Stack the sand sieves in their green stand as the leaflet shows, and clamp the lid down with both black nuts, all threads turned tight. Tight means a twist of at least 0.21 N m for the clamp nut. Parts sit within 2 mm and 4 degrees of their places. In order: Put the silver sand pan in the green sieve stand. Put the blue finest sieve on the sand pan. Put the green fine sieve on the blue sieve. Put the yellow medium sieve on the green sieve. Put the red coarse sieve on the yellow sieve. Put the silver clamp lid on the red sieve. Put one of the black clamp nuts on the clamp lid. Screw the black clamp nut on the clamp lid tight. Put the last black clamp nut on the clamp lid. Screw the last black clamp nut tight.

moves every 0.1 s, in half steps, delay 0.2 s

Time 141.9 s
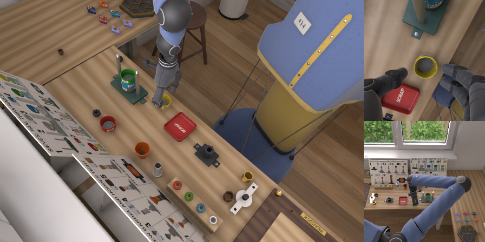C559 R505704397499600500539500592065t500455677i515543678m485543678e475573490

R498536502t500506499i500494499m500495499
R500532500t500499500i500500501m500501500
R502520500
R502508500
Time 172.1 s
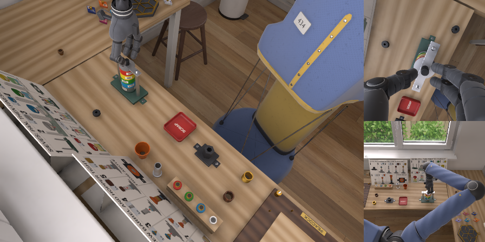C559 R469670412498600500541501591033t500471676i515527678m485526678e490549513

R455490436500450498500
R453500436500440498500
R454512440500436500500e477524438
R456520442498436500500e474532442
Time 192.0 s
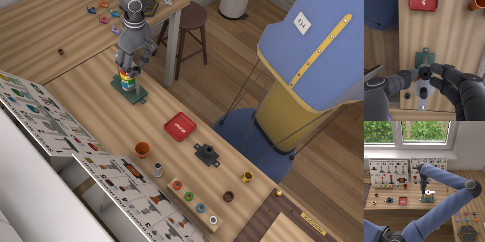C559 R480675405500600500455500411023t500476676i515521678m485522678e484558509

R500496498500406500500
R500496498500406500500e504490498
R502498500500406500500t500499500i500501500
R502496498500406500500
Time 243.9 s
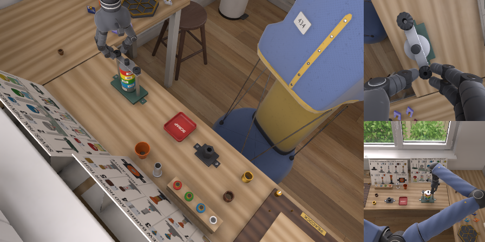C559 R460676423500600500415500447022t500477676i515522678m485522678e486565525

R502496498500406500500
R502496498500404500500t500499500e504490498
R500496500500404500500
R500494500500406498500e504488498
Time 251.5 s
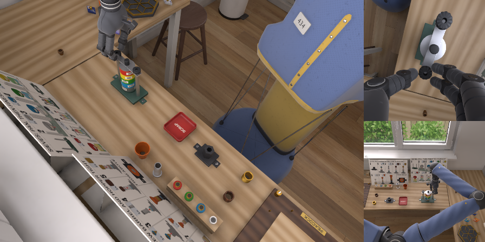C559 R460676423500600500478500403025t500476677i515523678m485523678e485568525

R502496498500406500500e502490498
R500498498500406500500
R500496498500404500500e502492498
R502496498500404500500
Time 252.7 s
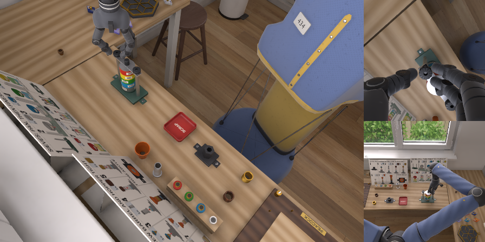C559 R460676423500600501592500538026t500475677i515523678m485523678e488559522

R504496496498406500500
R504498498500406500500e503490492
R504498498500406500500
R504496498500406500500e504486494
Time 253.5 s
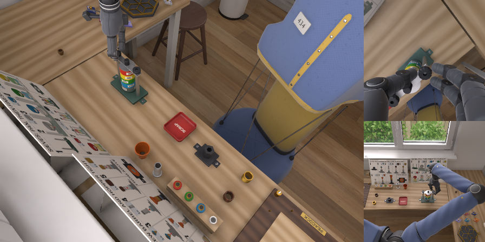C559 R460676422500600500473499596026t500475677i515523678m485523678e490552519

R504498500498404500500
R504500500500408498500t500505500i500497500m500496500
R504500500500414500500i500496500m500495500e487528511
R502500500500424500500t500505500i500496500e480550523
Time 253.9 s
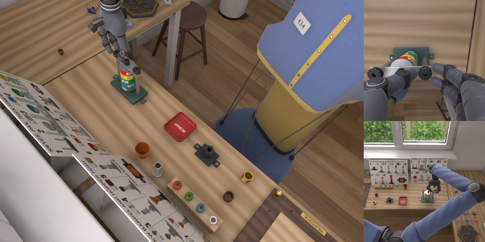C559 R461677423500600500416500554025t500476677i515523678m485523678e492549518

R502500504500454500500t500501500i500496500m500501500
R502498500500484500500t500503499i500499500m500499500
Rt500507497i500497499m500497499
Rt500509496i500496498m500494498
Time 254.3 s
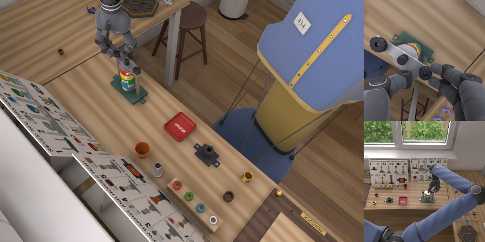C559 R461677423500600500402500520020t500478677i515520678m485520678e490555521

R502496498500508500500t500508497
R502496498500540500500t500512495i500492497m500491497
R500496498500576500500t500516494i500489496m500489496
R500496498500592502500t500518493i500488496m500487496
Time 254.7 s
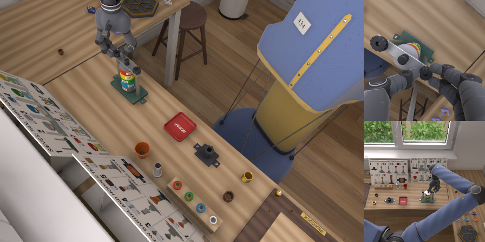C559 R461677423500600500403500526017t500479676i515519678m485519678e489556521

R500496498502594502500t500520492i500487495m500487495e492518503
R500496498502594500500t500522490i500486494m500486494
R500496498500594500500e494516504
R500496500500594502500
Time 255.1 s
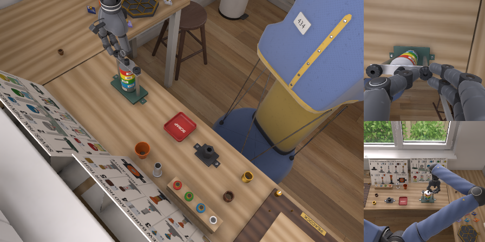C559 R461677422500600501449499586015t500480676i515518677m485517677e488560522

R500496500500594502500
R500496500500594500500e496516504
R500496500500594500500
R500496502502594502500
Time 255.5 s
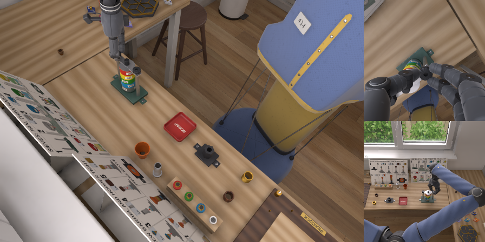C559 R460677422500600500519500598015t500480676i515518677m485517677e487563523

R500496502502594500500e496512504
R500494502502594500500
R502494502502594502500
R502496502500594502500e496518506
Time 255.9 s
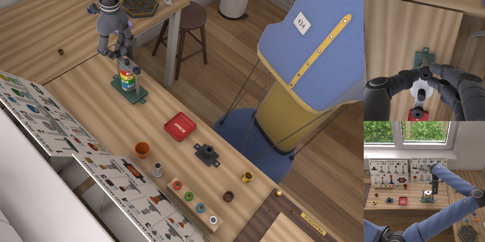C559 R460677422500600500579500561015t500480676i515518677m485517677e486565524

R502496504500592500500e500506506
R504494502500578500500e504488498
R504494502502560500500e505482492
R504496502502552500500
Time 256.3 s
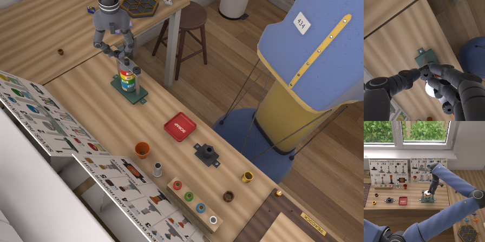C559 R459677423500600500600500505015t500481676i515519677m485518677e486566524

R504496502500552502500
R504494502500552502500e500506504
R504494502500552500500
R506496500502552500500
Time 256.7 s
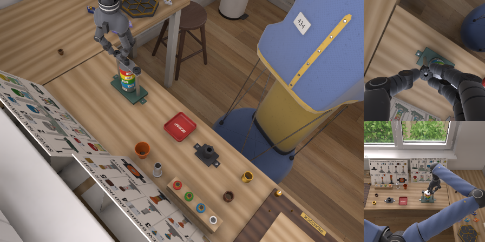C559 R459677423499600500592500460015t500481676i515519677m485518677e486565525

R506496500502552500500
R506496500500554500500e498506502
R504494500500552500500e504490502
R502496498500538500500t500520492m500482494e504484494
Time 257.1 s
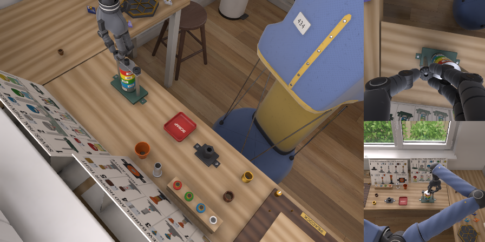C559 R460677424500600500569500427015t500481676i515517676m485519677e486567525

R502496496500524500500e504486494
R500496496500518502500i500489496m500480493
R502498498500494500500e496512504
R500498498
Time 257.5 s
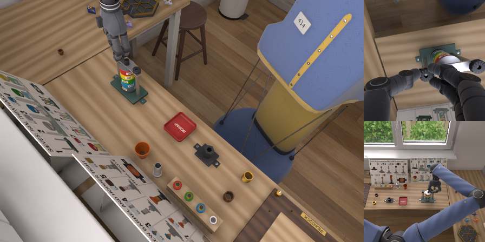C559 R460677424500600500552500414015t500481676i515515676m485521678e487564525

hold
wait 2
R502496500500500500500
hold
R502498498
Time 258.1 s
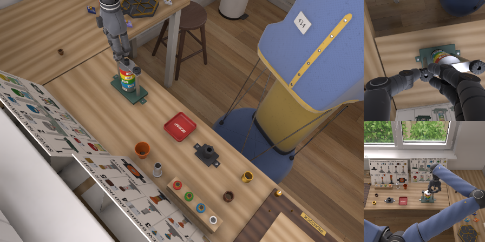C559 R460677424500600500557500418014t500481676i515516677m485521678e487565525

hold
R502496500500500500500
hold
hold
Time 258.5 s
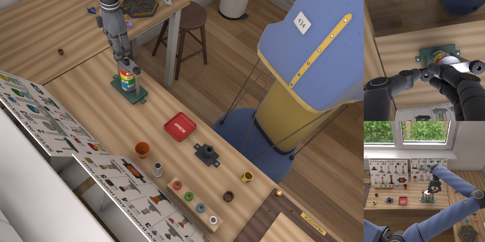C559 R460677424500600500557499418014t500482676i515516677m485521678e487565526

hold
R502496500500500500500
hold
Ri500490496m500479492
hold
Rt500515494i500492497m500482494
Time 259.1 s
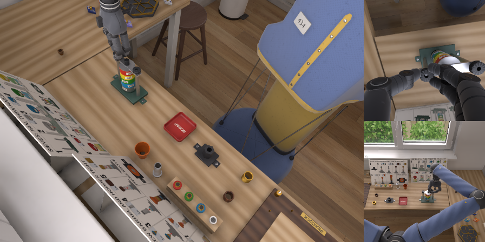C559 R460677424501600499558499418016t500481676i515517677m485522678e487565526

Rt500506498i500497499m500493498
Rt500499500i500501500m500501500
Rt500498500i500502500m500502500
Rt500497500i500503500m500503500
R502498498
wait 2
R504498498500498500500
R502496496502476502500m500501500
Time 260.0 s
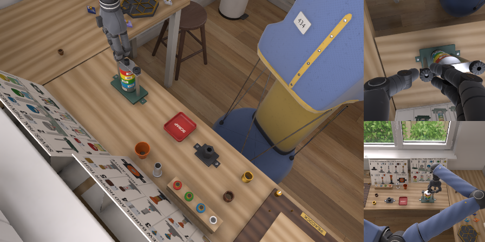C559 R460677424501600499558499418022t500478676i515520677m485525678e487565526

R498492494502448502500i500501499
R499492492500426500500i500500499m500500499e501488490
R502492494500412500500m500498500e505482492
R502494498500408500500e504486496
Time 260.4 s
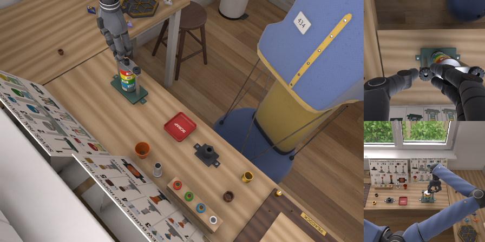C559 R460677423500600500577500437023t500478676i515521677m485525678e487563524

R502496498500408500500
R502496498500408500500i500499500
R502498496500406500500e502490496
R504498496500406500500
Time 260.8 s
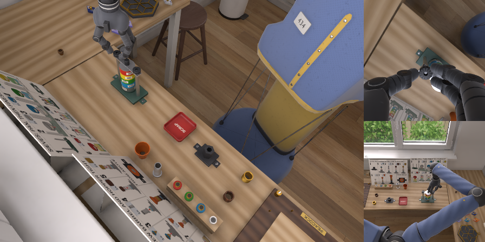C559 R460676423500600501600500502022t500478676i515521677m485524678e488560523

R504498498500408500500e504488496
R504500498498408500500
R504500498498408500500e504490496
R504500498500412500500t500499500i500503501m500495500
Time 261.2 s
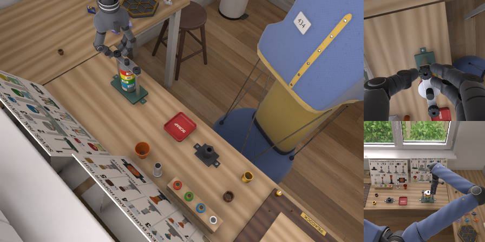C559 R460676422500600501574500567022t500478676i515520677m485523678e489557521

R504498498500422500500
R504498498500444500500m500495500e496510504
R504498500500472500500m500499500
R502498500t500505499i500497500m500496499
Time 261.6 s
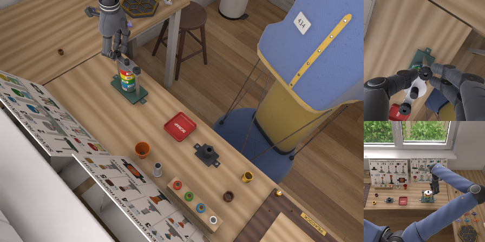C559 R460677422500600500520500598022t500477676i515523677m485520678e489555520

Rt500510497i500493498m500493497
Rt500508498i500495499m500494498
R502496500500512500500t500507497i500496498m500493497
R502496500500532500500t500509496i500495498m500491496
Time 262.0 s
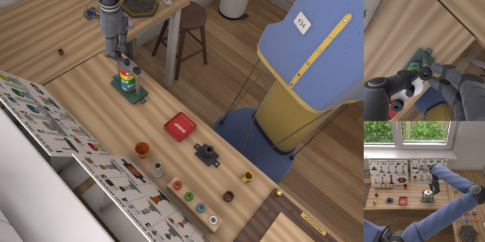C559 R460677422500600501513500599018t500479676i515520677m485519678e489556520

R500498500500546502500t500512495i500493498m500489496
R500496500500552502500t500513495i500493498m500489496
R502496500500552500500t500515495i500492498m500486495e496510504
R504496498500552500500t500517493i500492497m500483494
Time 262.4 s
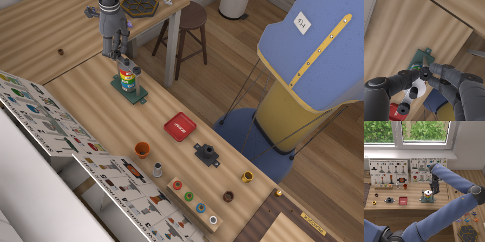C559 R460677422500600500538500592016t500480675i515518676m485519678e488558522

R504496498500552500500t500519492i500491497m500482493
R502498500500552500500i500490496
R502498500500546500500e498508502
R504496498500532500500m500482493
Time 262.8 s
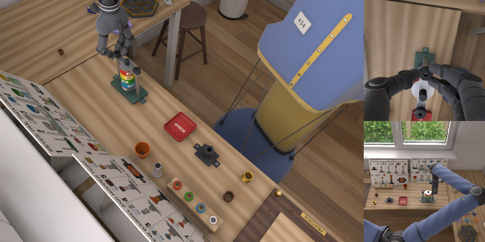C559 R459677422500600500574500567015t500480675i515516676m485519678e487560523

R504496496502522502500
R504496496502520502500i500494497
R502496498500500500500
hold
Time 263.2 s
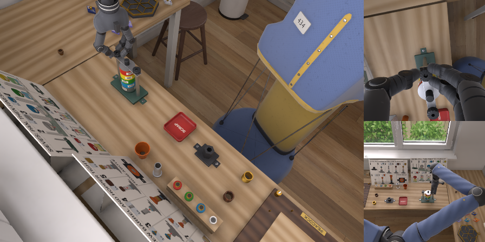C559 R459677423499600501586500551015t500480675i515515676m485520678e487560522

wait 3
Rt500516493i500494498m500482493
Rt500507497i500497499m500492497
Rt500499500i500501500m500501500
Rt500498500i500502500m500501500
R504498498t500498500i500502500m500502500
hold
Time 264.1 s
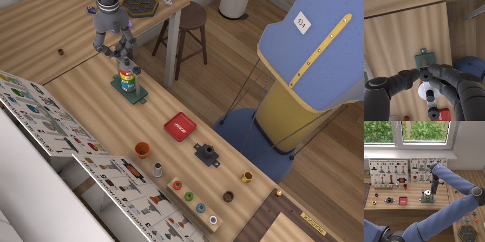C559 R459677423500600500584500554018t500479676i515517676m485522678e487560522

Ri500501500
hold
Ri500501500
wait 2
R502484498
R502470498t500496500i500504500m500504500
R504446500t500486501i500516501m500512500
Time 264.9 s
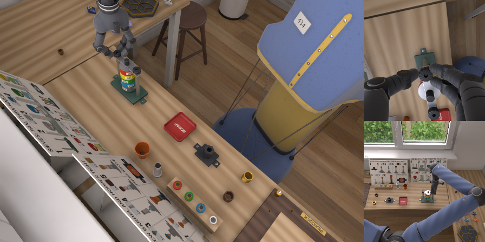C559 R459676423500600500584500554021t500478676i515519676m485523678e488560522

R508424501t500478501i500524502m500520500e519468510
R520408500t500473501i500528502m500526500e525460512
R534404501500500500500t500471500i500529501m500528500e527460514
R554410502t500473500i500529500m500529500e527464518
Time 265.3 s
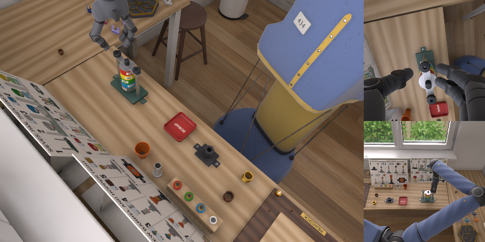C559 R461662423499600500584501554060t500458677i515540678m485541678e492553525

R568422503t500472500i500527500m500526500e529464518
R572438502t500472500i500524500m500523500e537450513
R568450503t500477500i500519501m500518501e537452511
R552464502t500485499m500511500e523472510
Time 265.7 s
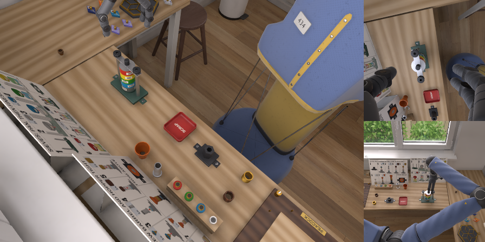C559 R476643424499600500584501554136t500418677i515577679m485577679e500543529

R532480500i500510499m500510499
R514490499
R506496498m500505499
hold
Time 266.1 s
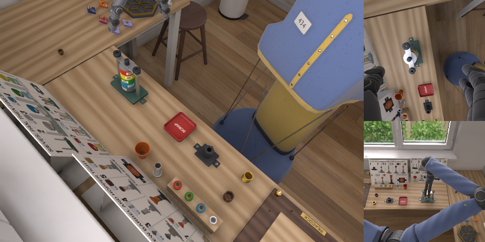C559 R482640424499600500584501554152t500408676i515589678m485589678e503538530

hold
Ri500501500
hold
R502496498
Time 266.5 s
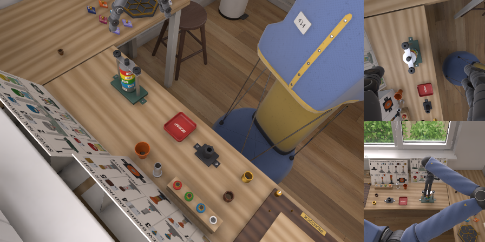C559 R482640424500600500584500554152t500408676i515590678m485590678e503538530

R504496498
R504496498
hold
hold
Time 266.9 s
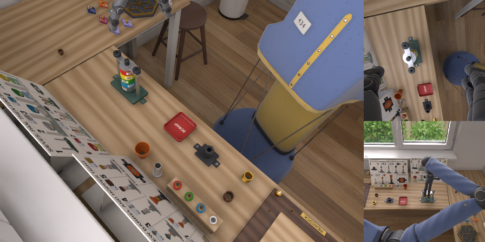C559 R482640424500600500584500554152t500408676i515591678m485590678e503538530

done
